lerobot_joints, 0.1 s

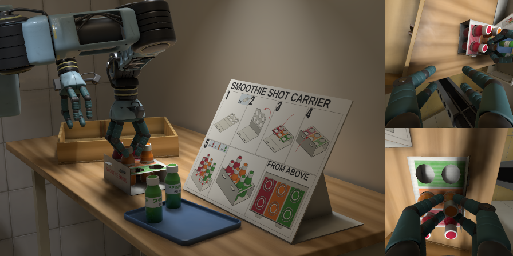R joints 97 12 -111 97 -86 70 83, 406 17 91, 0 0 -100, -100 0 0, 15, tips 19 -16 130, 19 15 129, -19 14 129, -19 -15 129. L joints 100 88 -111 129 -74 64 -55, 354 231 145, 1 -47 -88, 1 -88 47, 47, tips 19 31 131, 19 -32 131, -19 -31 132, -19 31 131. Torso joints 804. Base. Camera -201 -1397 471, 48 85 -21, 87 -49 -3
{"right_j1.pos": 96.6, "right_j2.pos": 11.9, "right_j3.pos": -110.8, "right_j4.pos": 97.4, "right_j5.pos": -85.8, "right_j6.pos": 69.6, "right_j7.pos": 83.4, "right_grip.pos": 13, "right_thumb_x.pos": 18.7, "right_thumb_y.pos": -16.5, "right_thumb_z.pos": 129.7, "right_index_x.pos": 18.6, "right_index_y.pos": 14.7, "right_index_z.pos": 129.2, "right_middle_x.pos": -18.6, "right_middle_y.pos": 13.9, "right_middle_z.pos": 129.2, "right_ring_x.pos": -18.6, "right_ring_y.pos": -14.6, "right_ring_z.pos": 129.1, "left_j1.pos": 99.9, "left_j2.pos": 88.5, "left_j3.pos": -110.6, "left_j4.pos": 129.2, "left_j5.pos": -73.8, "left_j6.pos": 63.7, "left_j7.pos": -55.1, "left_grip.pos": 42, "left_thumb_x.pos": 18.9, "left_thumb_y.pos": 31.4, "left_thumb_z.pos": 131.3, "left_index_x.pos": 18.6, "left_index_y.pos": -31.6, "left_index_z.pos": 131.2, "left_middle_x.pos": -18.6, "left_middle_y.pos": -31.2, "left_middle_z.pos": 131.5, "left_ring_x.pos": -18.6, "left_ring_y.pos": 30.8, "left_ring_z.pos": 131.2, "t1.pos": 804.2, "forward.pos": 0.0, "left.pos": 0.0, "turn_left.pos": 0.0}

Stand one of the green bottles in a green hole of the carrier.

{"right_j1.pos": 101.3, "right_j2.pos": 17.2, "right_j3.pos": -107.5, "right_j4.pos": 102.1, "right_j5.pos": -82.1, "right_j6.pos": 73.7, "right_j7.pos": 82.0, "right_grip.pos": 22, "right_thumb_x.pos": 18.8, "right_thumb_y.pos": -21.0, "right_thumb_z.pos": 131.1, "right_index_x.pos": 18.6, "right_index_y.pos": 20.9, "right_index_z.pos": 130.6, "right_middle_x.pos": -18.6, "right_middle_y.pos": 20.1, "right_middle_z.pos": 130.7, "right_ring_x.pos": -18.6, "right_ring_y.pos": -20.6, "right_ring_z.pos": 130.6, "left_j1.pos": 99.9, "left_j2.pos": 88.4, "left_j3.pos": -110.6, "left_j4.pos": 129.2, "left_j5.pos": -73.8, "left_j6.pos": 63.7, "left_j7.pos": -55.0, "left_grip.pos": 42, "left_thumb_x.pos": 18.9, "left_thumb_y.pos": 31.4, "left_thumb_z.pos": 131.3, "left_index_x.pos": 18.6, "left_index_y.pos": -31.3, "left_index_z.pos": 131.2, "left_middle_x.pos": -18.6, "left_middle_y.pos": -31.7, "left_middle_z.pos": 131.4, "left_ring_x.pos": -18.6, "left_ring_y.pos": 31.1, "left_ring_z.pos": 131.3, "t1.pos": 804.2, "forward.pos": 0.0, "left.pos": 0.0, "turn_left.pos": 0.0}
